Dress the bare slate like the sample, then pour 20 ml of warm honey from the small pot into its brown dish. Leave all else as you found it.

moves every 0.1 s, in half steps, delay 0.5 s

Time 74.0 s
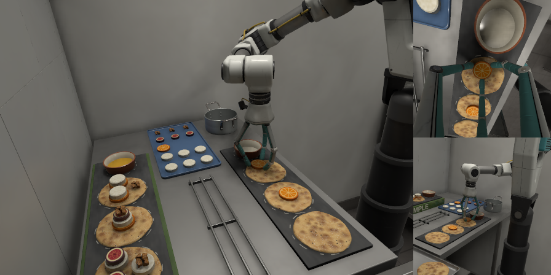C526 R533617434500600500600500503048t500469699i527515700m474515700e544540522

R387490561500528500500
R381498562500532502500
R379500562500534502500
R379502562500536502500
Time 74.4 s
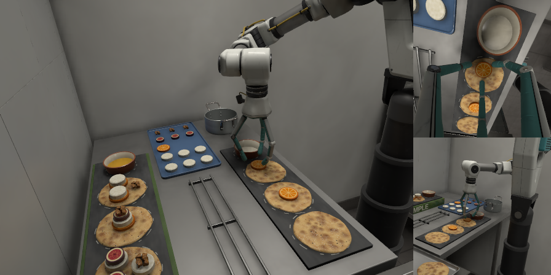C526 R530612436500600500600500502058t500465699i531517700m469518699e543537524

R380502564500536502500
R380502566500536502500
R382502566500536502500
R382502564502536502500
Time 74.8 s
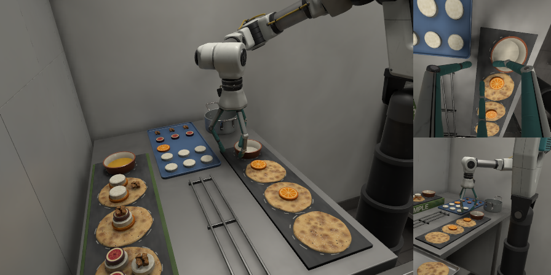C526 R513609445501600500599499488060t500464699i532518700m469518699e544532528

R381502562502536502500
R381502562500536502500
R383502561500532502500
R389504561500528502500
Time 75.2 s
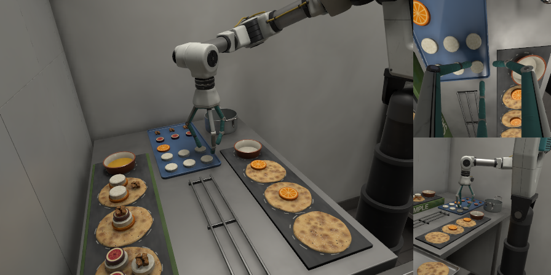C526 R493610455500600500595499468060t500464699i532518700m469518699e543530528

R401508554500524502500
R416512544502518502500
R441520532502512502500
R464522520
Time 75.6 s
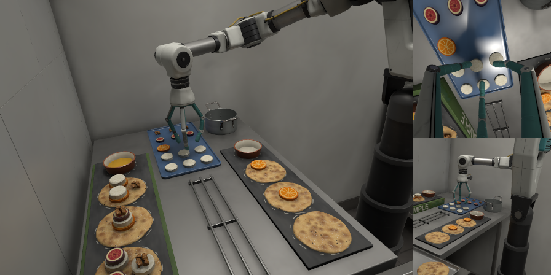C526 R473611465501600500587499450060t500464699i532518700m469518699e540530524

R483518510500504502500
hold
hold
hold
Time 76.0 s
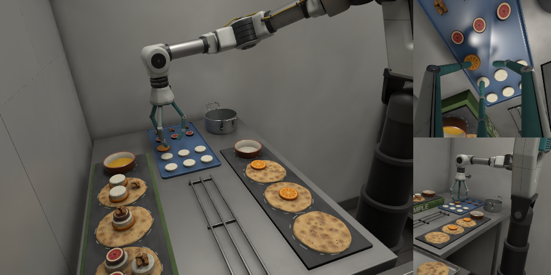C526 R456612474501600499579499438060t500464699i532518700m469518699e535529516

hold
R504508500
R502520498
R502526498
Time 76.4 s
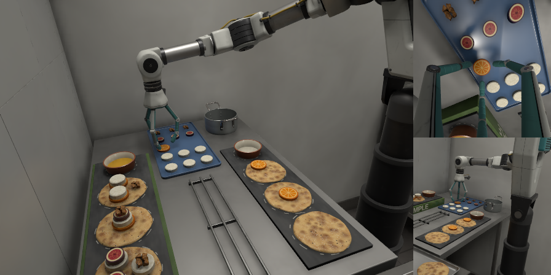C526 R451616477501600500577499436060t500464699i532518700m469518699e533530512

R502524498
hold
R504506500
hold
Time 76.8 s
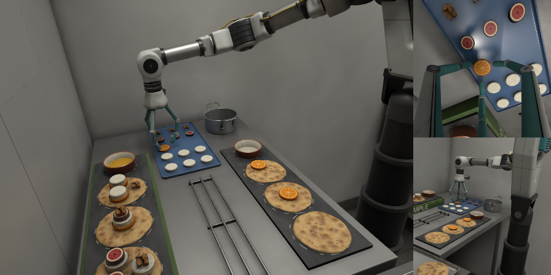C526 R451617477500600500577500436060t500464699i532518700m469518699e533530512

hold
hold
Rt500502501i497499500m502499500
Rt500507501i493496500m507496500
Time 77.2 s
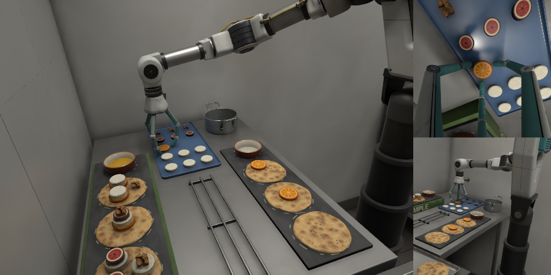C526 R450621477500600500577500436060t500464699i532518700m469518699e533531511

Rt500501500i498499500m502499500
Rt500505499i494496499m507496499
R504494498t500505499i494496499m506496499
R508476495
R515458491
R542448474500496500500
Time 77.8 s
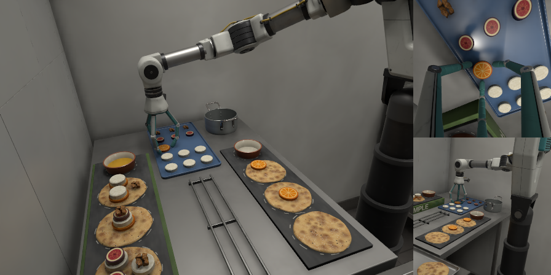C526 R450621477500600500577500436054t500467700i529517700m471517700e533532510

R572452455500492500500i495498499m505498499
R599466438500486500500
R614478429500484500500
R619488424500484500500
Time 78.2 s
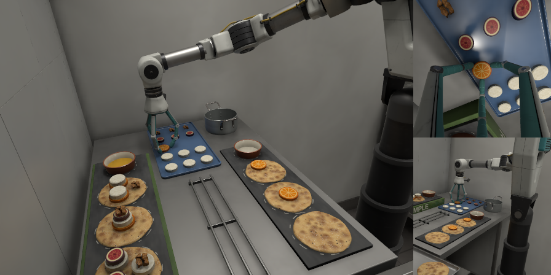C526 R451620477500600500577500436046t500470699i526514699m475514699e533531511

R621492422500482498500
R623494422500482498500
R621494422500480498500
R621494424500480498500
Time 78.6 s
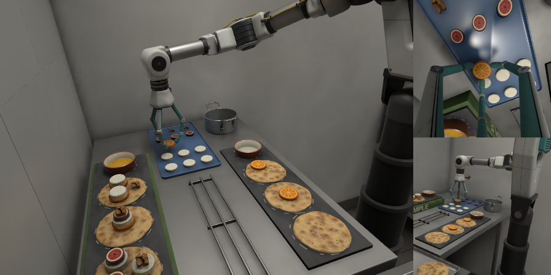C526 R459613471500600500579500438046t500470699i525515699m475514699e536530518

R621494422500478498500
R621496422500478498500
R621496422500478498500
R619494422500480498500
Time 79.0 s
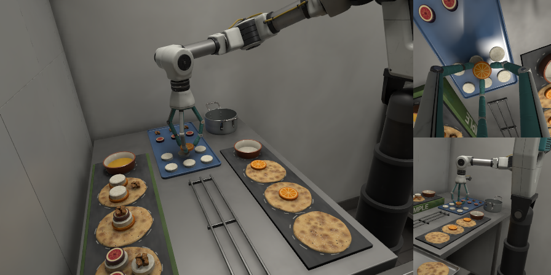C526 R478612459499600500584501446046t500470699i525515699m475515699e540531523

R621494424500482498500
R621494422500482500500
R619496424500482500500
R616498427500484500500
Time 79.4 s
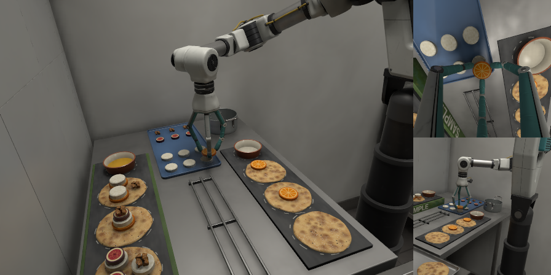C526 R497612447499600500590501456046t500470699i525515699m475515699e541533524

R606504432500486498500
R587516443500490498500
R566528457e499526472
R542532474
